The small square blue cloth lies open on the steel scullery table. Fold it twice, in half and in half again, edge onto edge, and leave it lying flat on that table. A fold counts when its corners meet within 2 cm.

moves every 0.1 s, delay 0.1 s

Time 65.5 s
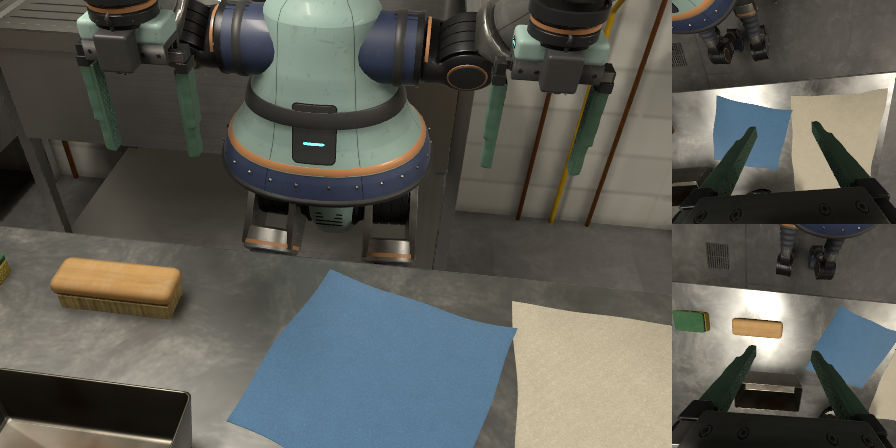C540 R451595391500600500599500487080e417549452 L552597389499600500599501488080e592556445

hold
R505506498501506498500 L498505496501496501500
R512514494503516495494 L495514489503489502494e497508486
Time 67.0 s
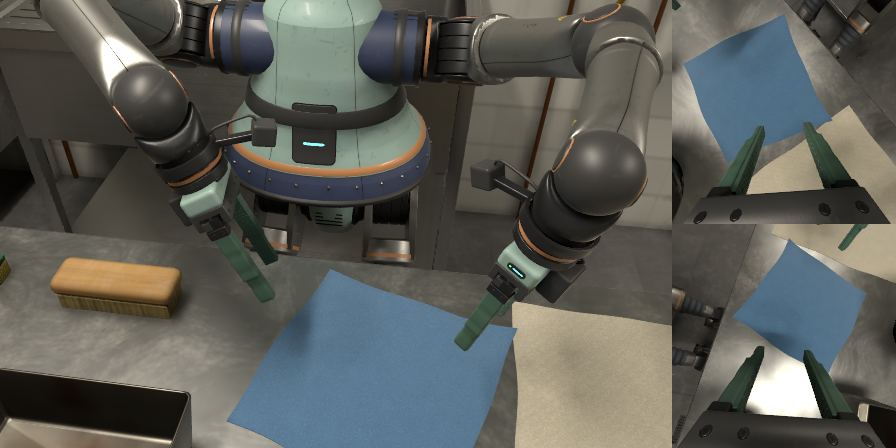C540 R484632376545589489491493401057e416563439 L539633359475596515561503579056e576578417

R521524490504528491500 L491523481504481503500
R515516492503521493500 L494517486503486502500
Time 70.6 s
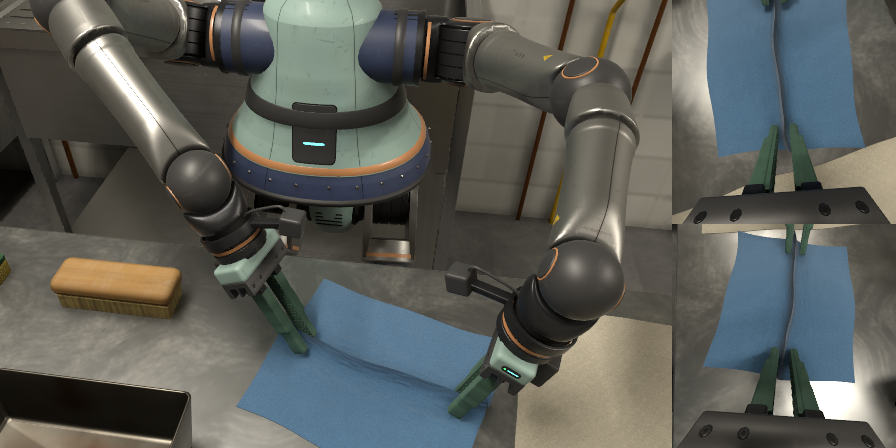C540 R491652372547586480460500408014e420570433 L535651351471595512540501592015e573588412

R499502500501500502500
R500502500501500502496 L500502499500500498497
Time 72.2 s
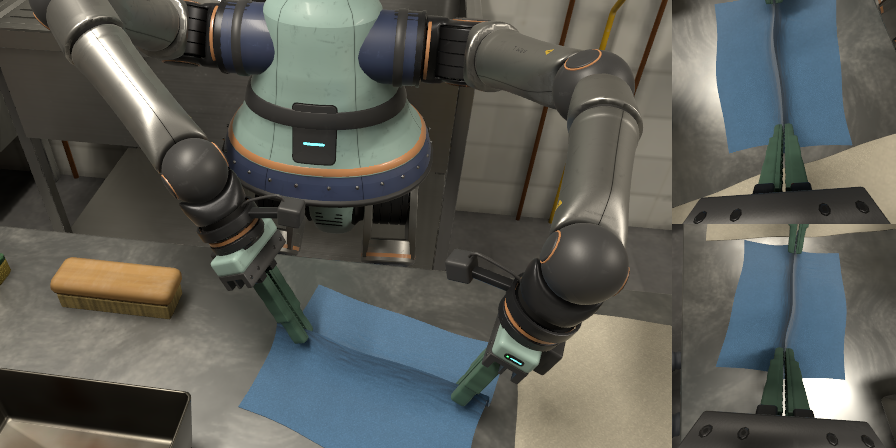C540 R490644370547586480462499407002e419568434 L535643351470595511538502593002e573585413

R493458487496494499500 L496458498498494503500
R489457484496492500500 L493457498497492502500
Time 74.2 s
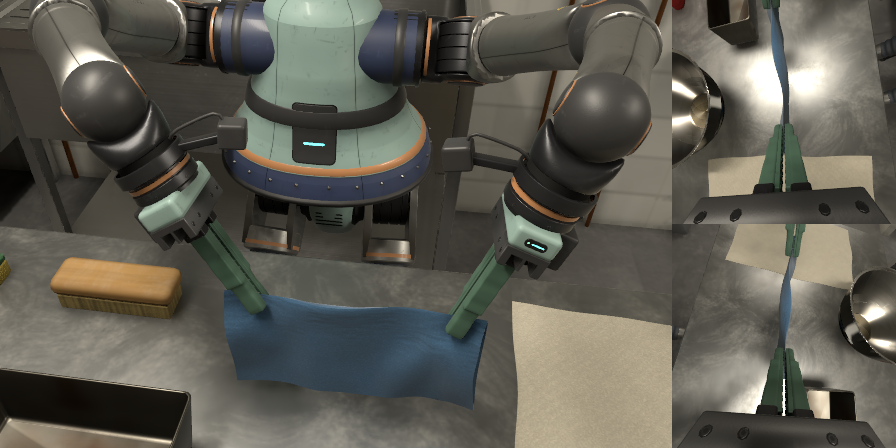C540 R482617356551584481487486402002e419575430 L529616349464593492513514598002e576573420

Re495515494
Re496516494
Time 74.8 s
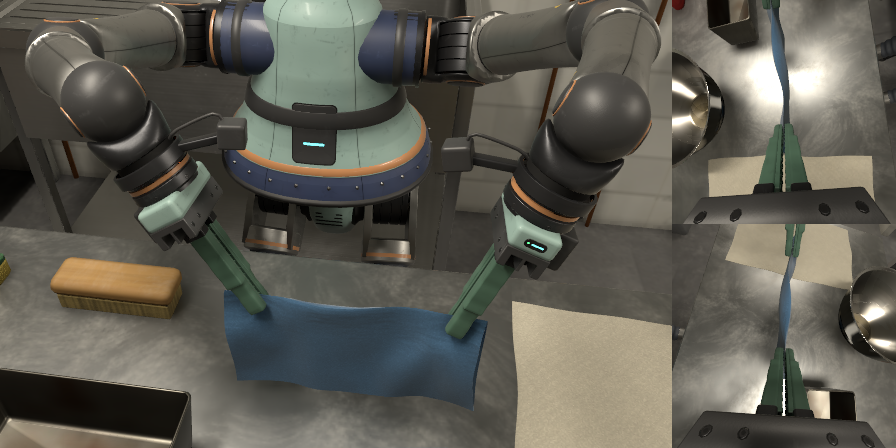C540 R482617356551584481487486402002e417585427 L529616349464593492513514598002e576571420

R501508504496500501500e488519498 L501508504496499500500
R501518510492500502500 L502518510492499500500
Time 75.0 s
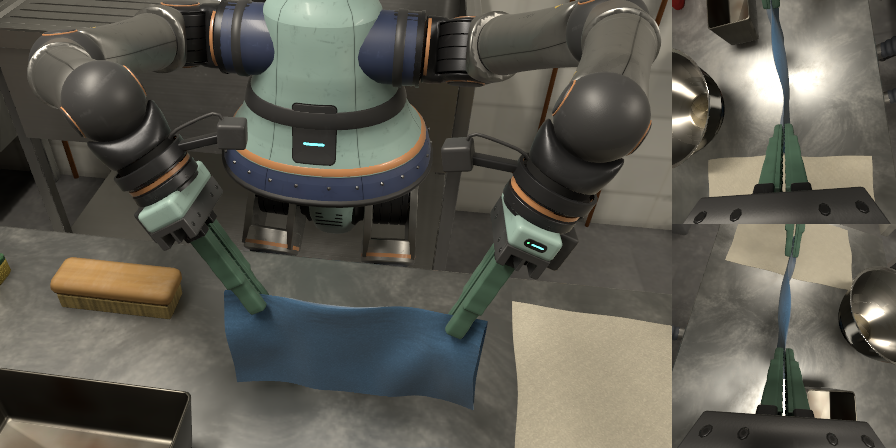C540 R482619356550584480487484402002e415589426 L529618350464593490513516598002e578571421

R502523517489500501500 L504524518489500501500e543507521
R503527522488499501500 L504526522487500502500e546513524
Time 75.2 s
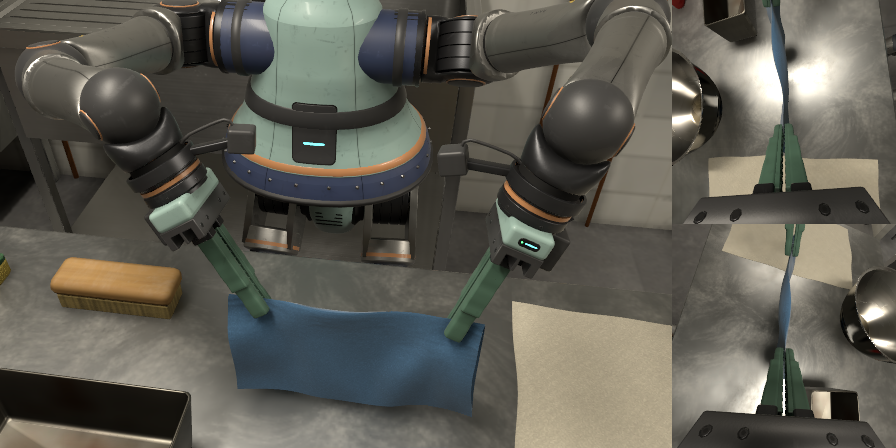C540 R482623359549582472487476404002e408593428 L530623353464592482513524596002e587572426

R504529527487499501500 L504526526487500503500e544514527
R504526529488500502500 L503525529488501502500e538518525
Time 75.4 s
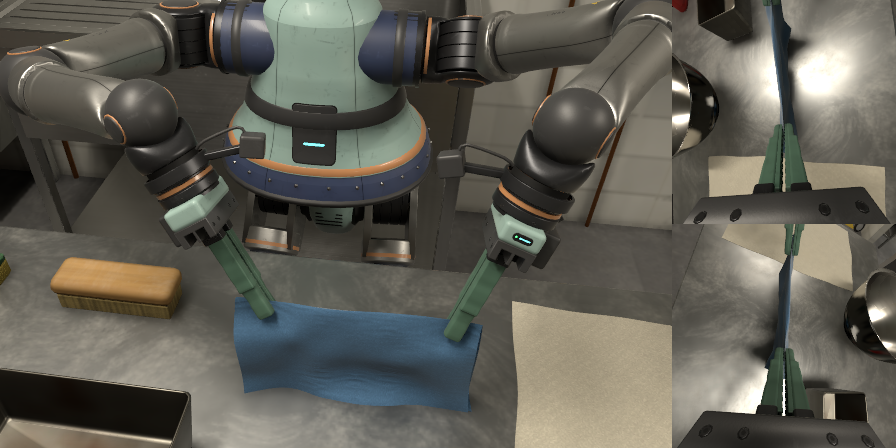C540 R483630365549580464487466407002e400596432 L531629359462588472512534593002e597575432

R504524528489500502500 L503524529489501501500e533522523
R504523527490499501500 L503522527490501502500e529525522
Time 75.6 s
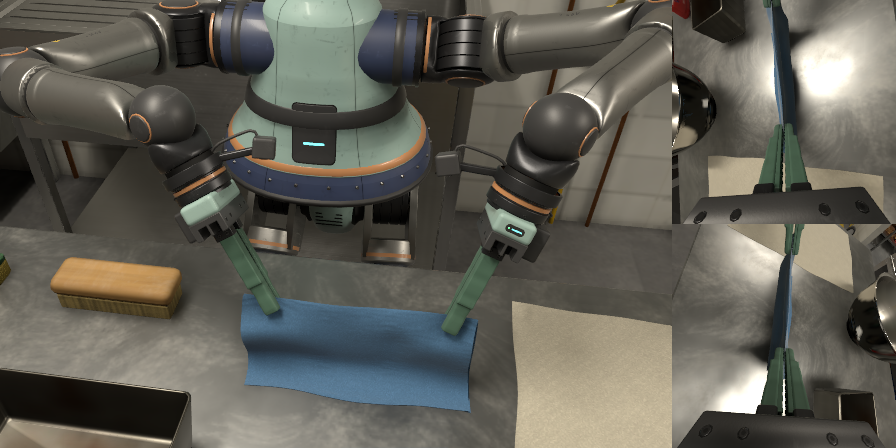C540 R483635371547577457488458410002e395597434 L532634365461585465512542590002e604580437

R504520526492499501500 L503520526491501502500e524522521
R504517524493499501500 L502518524493500501500e519520518
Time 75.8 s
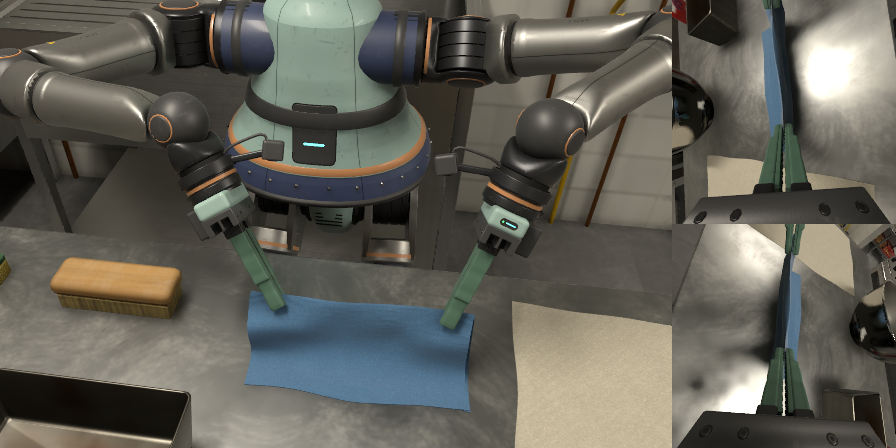C540 R484639377547574452488452413002e392599436 L532639370460582459511549586002e610585442

R503517523494500501500 L503517523494500500500e516522516
R502516522495500501500 L503515521495500500500e515522516
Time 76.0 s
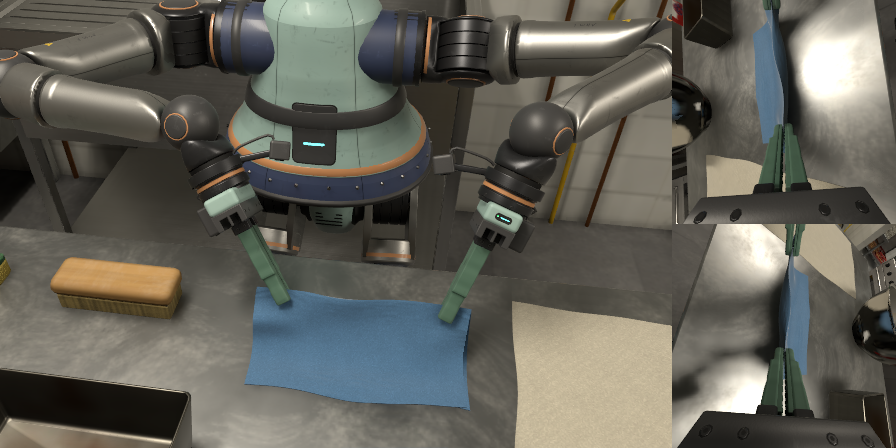C540 R485643382547572449489447416002e390600438 L533642376460580455511553584002e614590445

R502513517496500501500 L503512517496500501500e510514514
R502509512496500501500 L502510513497501501500e507511511
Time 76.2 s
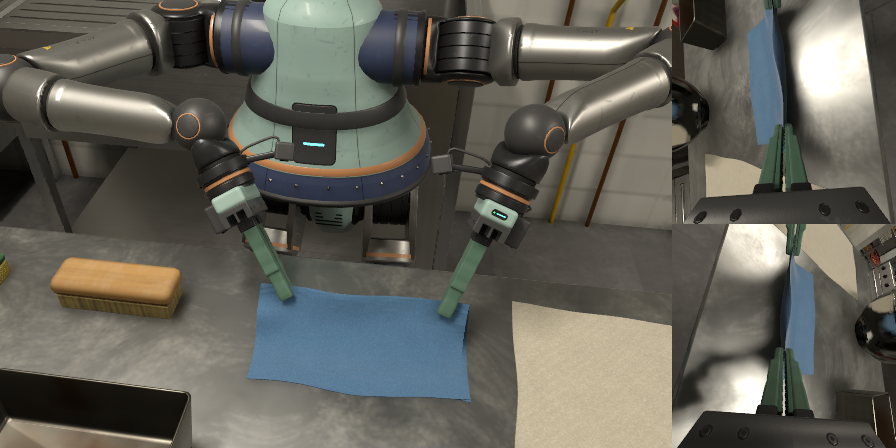C540 R485646386546570446489444418002e389602438 L534645380459578452510556582002e616593449

R501505507 L501505507498501500500e503505506
Le501501502
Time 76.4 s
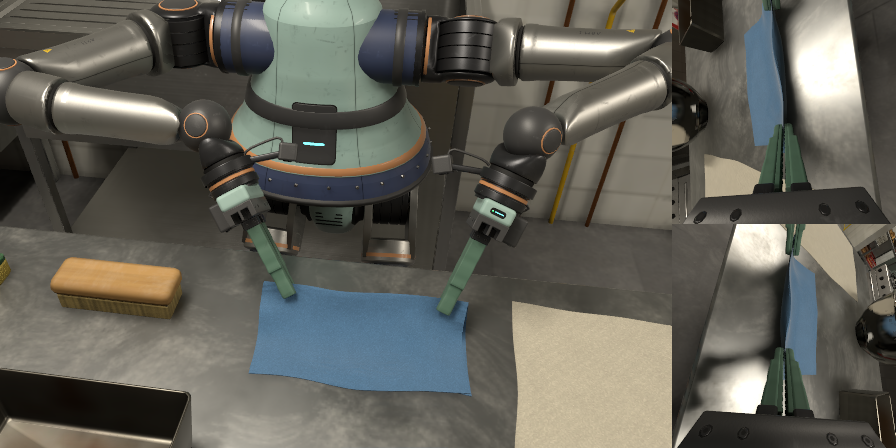C540 R486647388546570445489443419002e389603438 L534647381459577451511557581002e617595450

hold
hold
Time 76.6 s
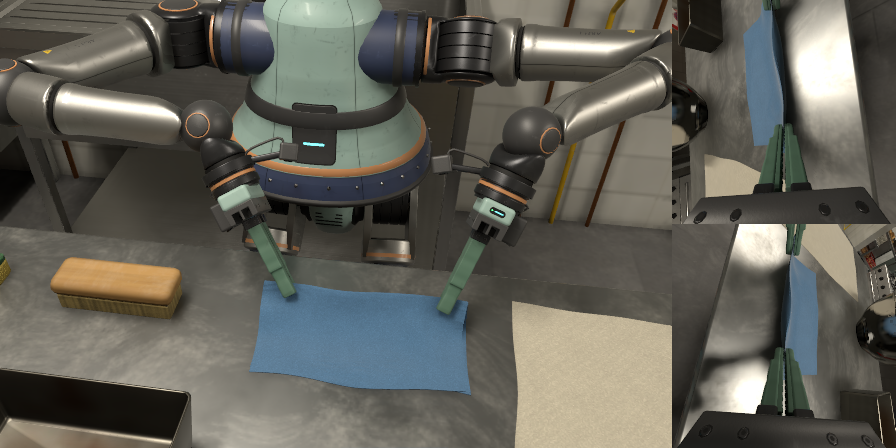C540 R486647388546570445489443419002e389603438 L534646381459577451511557581002e617595450

hold
L497492500491504490500
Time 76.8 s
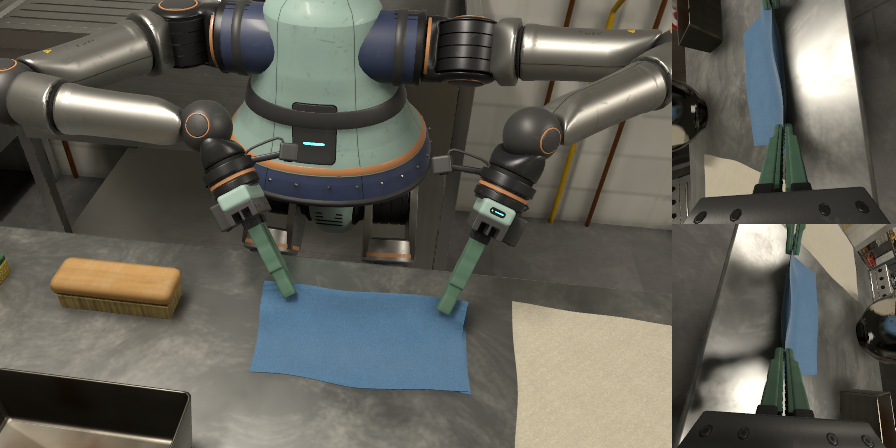C540 R486647388546570445489443419002e389603438 L534647381459577451511557581002e617595450

L494484500482508479500
R500500500 L489479500476512472500
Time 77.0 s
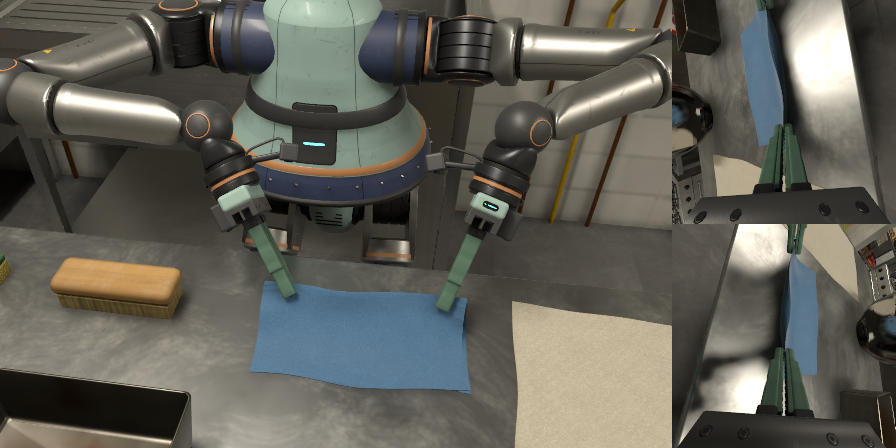C540 R486647388546570445489443419002e389603438 L533643381467576444525564572002e615591447

R500500500500500500513 L486477500474516468500
L480477500476519466500e466462471
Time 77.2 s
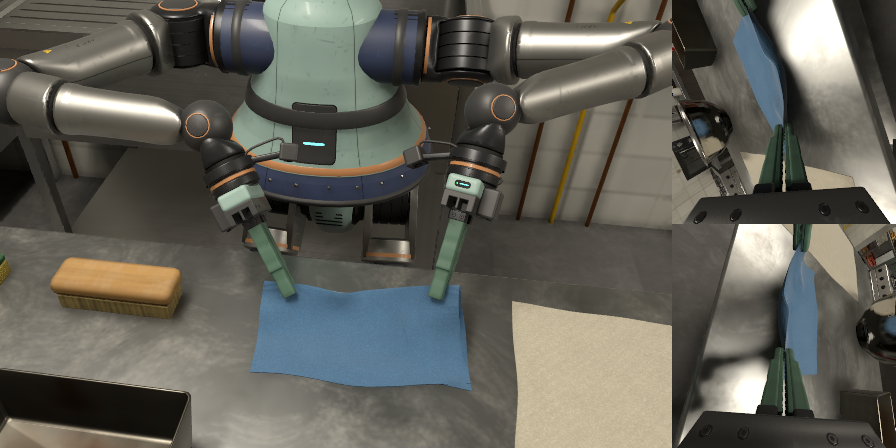C540 R486647388546570445489443419003e389603438 L530638381478570432549568555002e610585442

L474480501480521465500e457458471
L467484502483521463500e444456470
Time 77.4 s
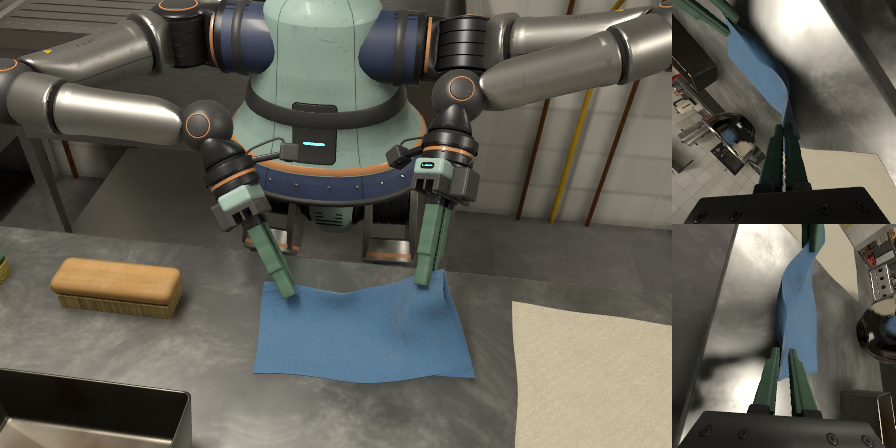C540 R486647388546570445489443419015e389603438 L524634382485564425573558535002e601576435

L461488503486521462500e432459471
L455493504489519461500e422471471
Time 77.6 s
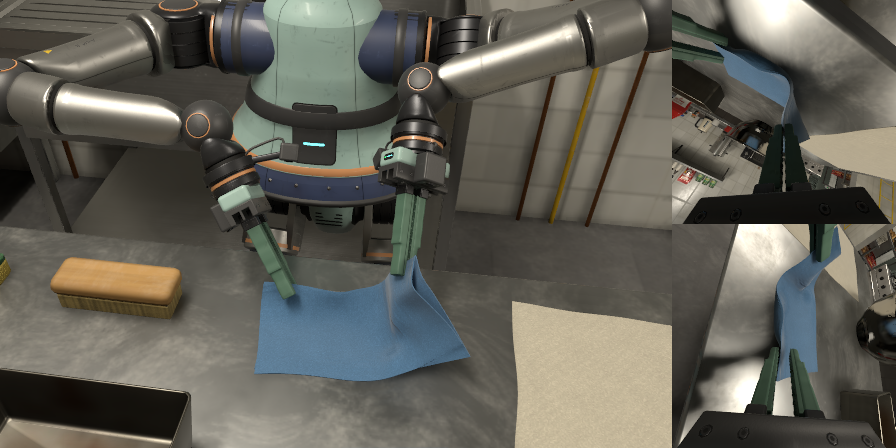C540 R486647388546570445489443419015e389603438 L516631382491559420592537517002e586567429

R499500501 L451499506491517462500e416480477
R497498504 L451507507492518463500e415485487
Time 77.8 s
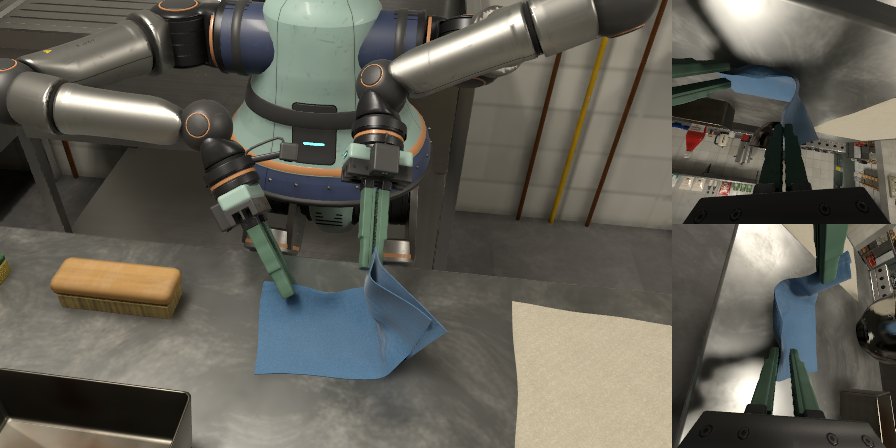C540 R486647388546570445489443419015e389603438 L505630383497555417600509503002e568562423

R493494507 L454512508493520464500
R489490512 L463516508496524465500
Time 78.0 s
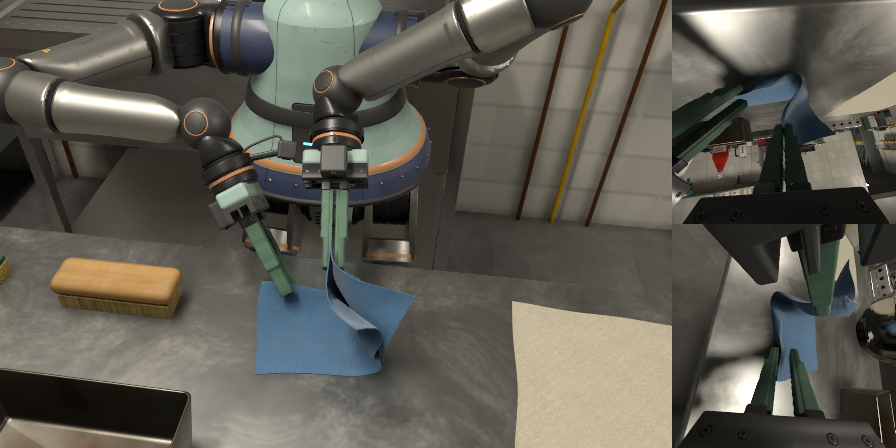C540 R483647389546570445490443419015e387603440 L496632384498552414598483488002e553560422

R488485516500500499500 L469520508499526463500
R481487515501501501500 L478519505504527464500
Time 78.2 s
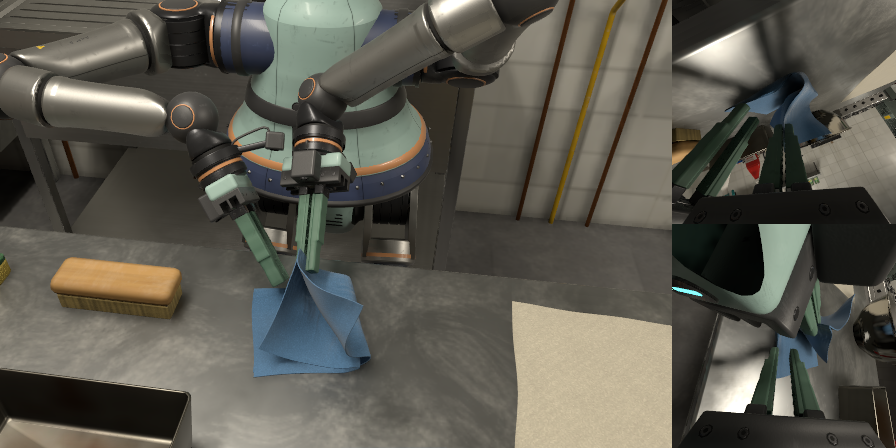C540 R481643393548568445489442419015e383602444 L489636386496552414585457470002e544560423

R476489513501500499500 L486516505513531469500
R476488510501499499500 L495513505517531472500
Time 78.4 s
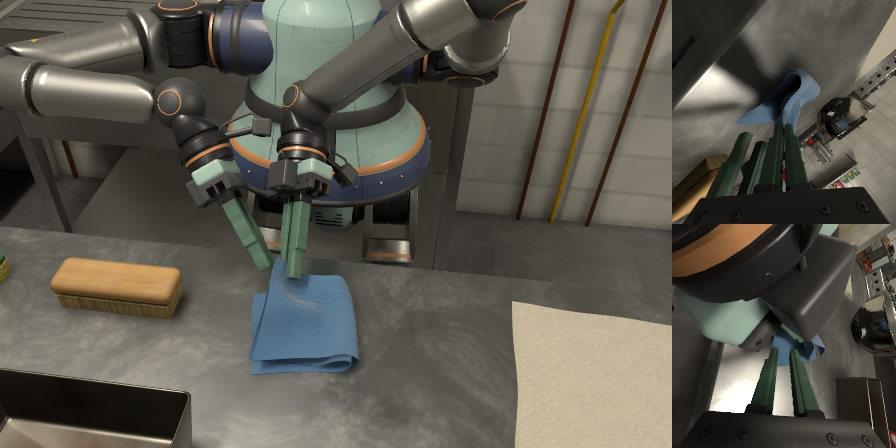C540 R476641396549568445489443419015e378601449 L486640387491561421564443448002e545558424

R474487508501499499500 L496511504518529474500
R471482502504501502500 L496508503514522481500
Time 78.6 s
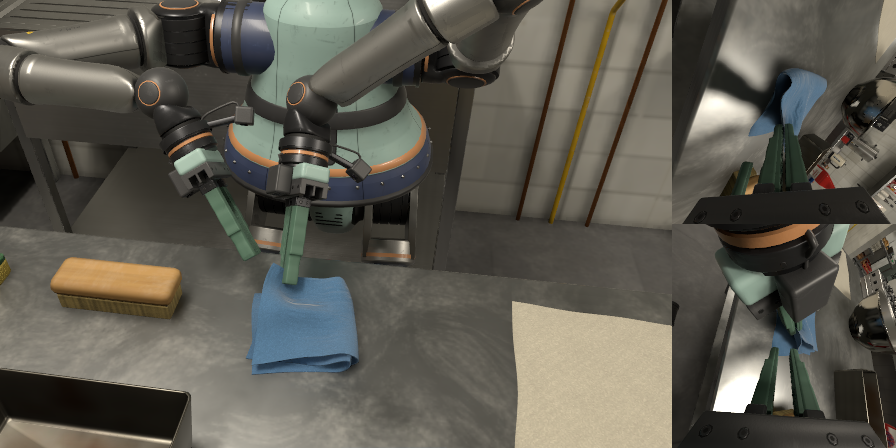C540 R470638398550568446489443418015e374601456 L485642387489573433539441429002e549557425

R471477496508503505500 L497506502509515488500
R476477493509504506500 L499503501504508493500
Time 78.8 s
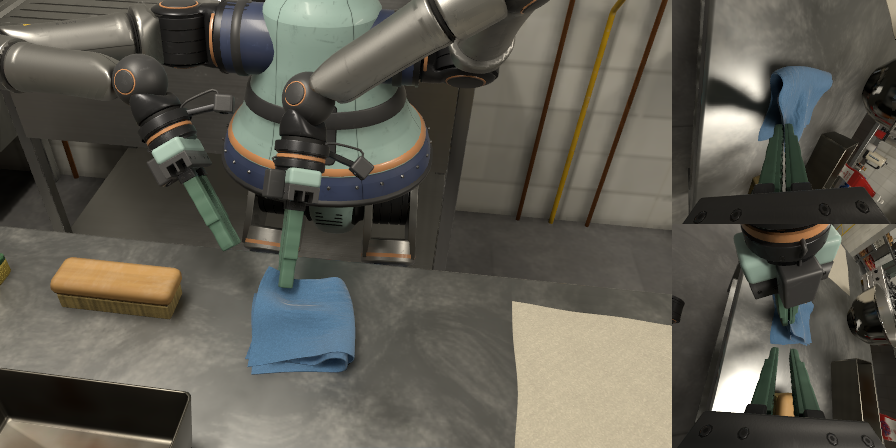C540 R464633397546572449489447416015e372597459 L484644388488579440525444421002e550557425

R482482494508504505500
R491490497
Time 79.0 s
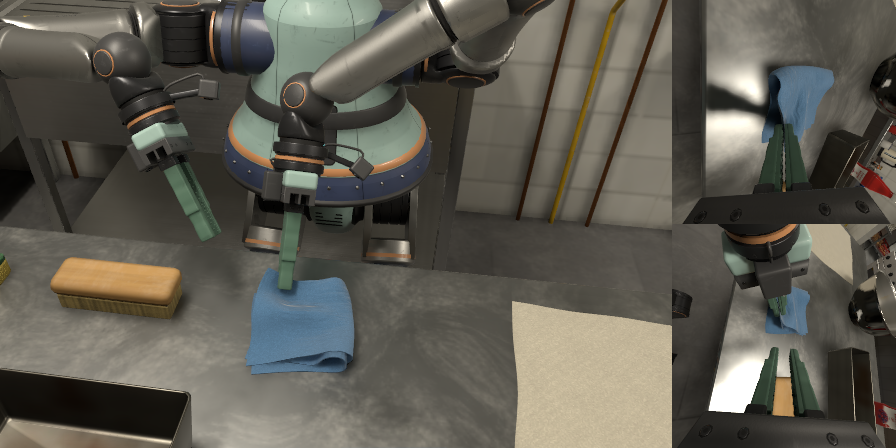C540 R459629396542577452489452413015e373595459 L484644388489580441522444420002e550558425

R498496498501501501500 L501500500500500500500
R500500499
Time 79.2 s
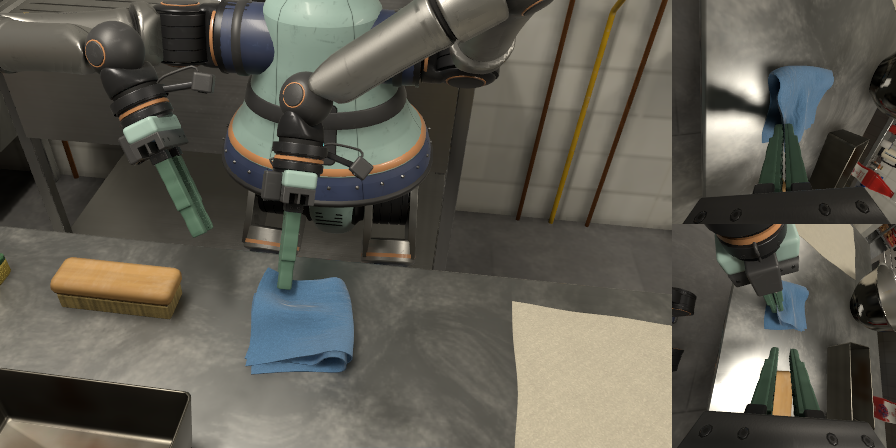C540 R459628395541578453488453412015e373594458 L484644388489580441522444420002e550558425

hold
hold
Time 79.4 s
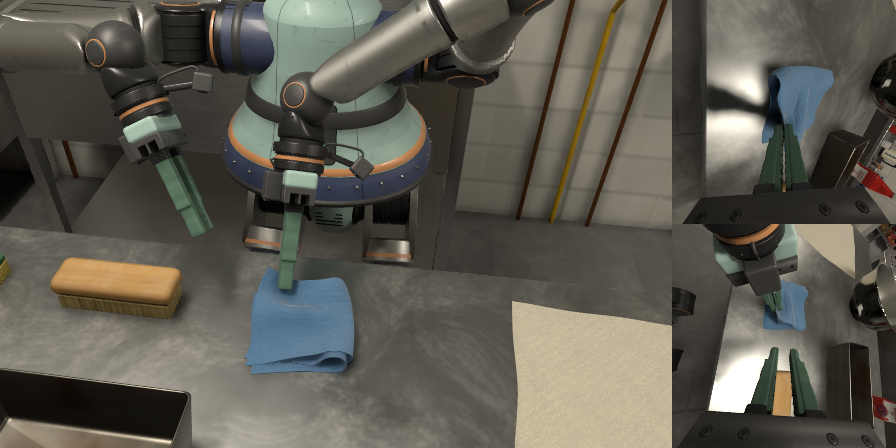C540 R459628395541578453488453412015e373594458 L484644388489580441522444420002e550558425

hold
L501497498495491508500
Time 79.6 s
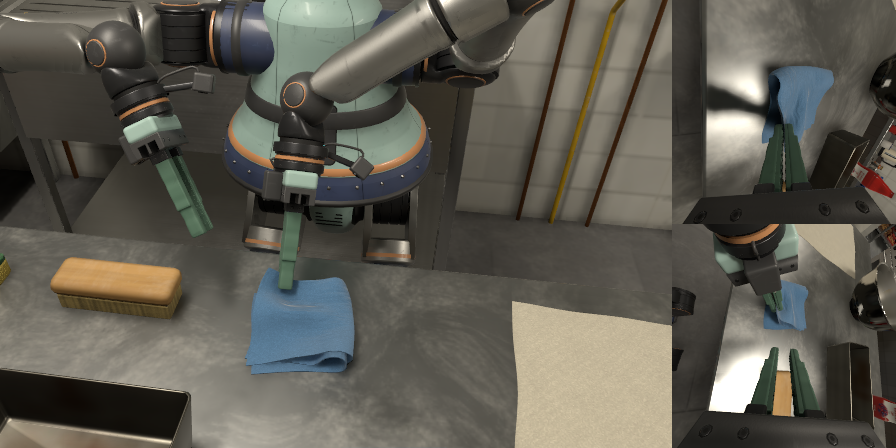C540 R459628395541578453488453412015e373594458 L484644388489580441522444420002e550558425

L503493497489481516500
L504491496484475521500
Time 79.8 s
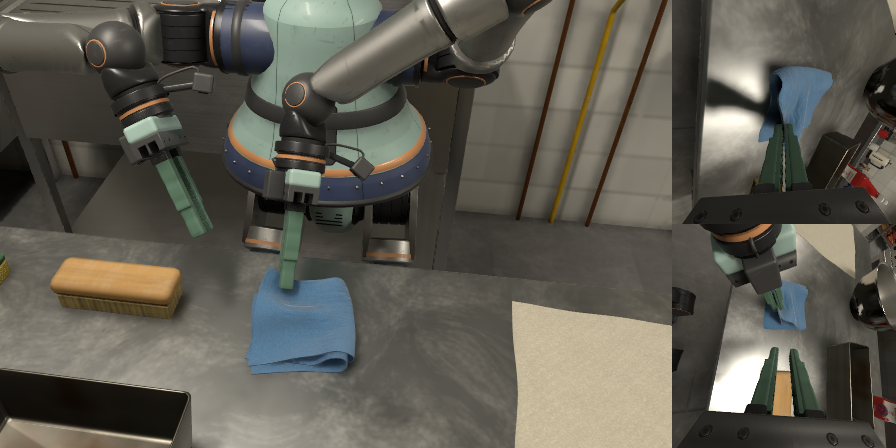C540 R459628395541578453488453412015e373594458 L485642387489574433539442429002e549557425

L506489494482472524500
L508488493484470527500
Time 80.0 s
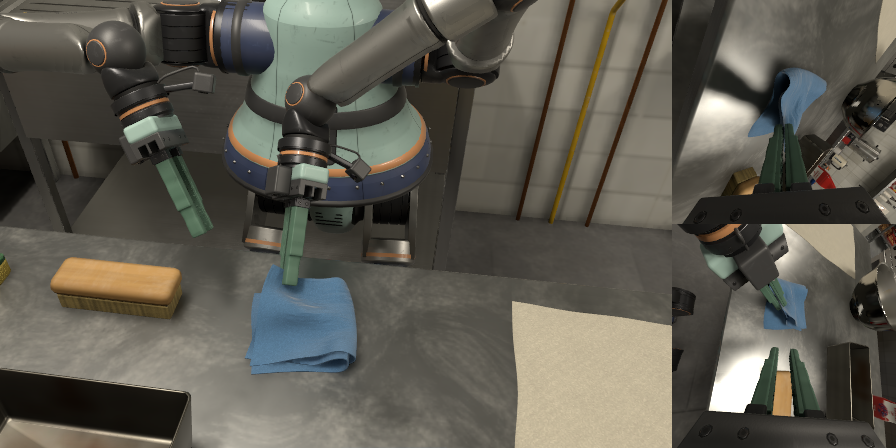C540 R459628395541578453488453412015e373594458 L486640386492562422562442448002e545557425

L511486491487469529500
L517484489493470530500
